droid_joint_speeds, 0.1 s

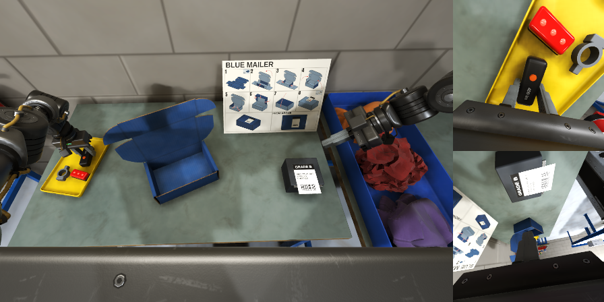R joints 78 65 -93 103 -51 29 39, 461 -301 238, -4 70 -71, -100 -6 0, 0. L joints 66 33 -122 18 -51 32 102, 558 577 20, 0 0 -100, -15 99 0, 34. Torso joints 863. Base. Head 0 58. Camera 119 0 744, 53 0 -85, 0 -100 0

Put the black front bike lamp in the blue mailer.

[0.00, 0.00, 0.00, 0.00, 0.00, 0.00, 0.00, 1.00, 0.15, 0.22, 0.57, 0.34, -0.38, -0.54, -0.34, 0.78, 0.001, 0.000, 0.000, 0.00, 0.00, 0.00]
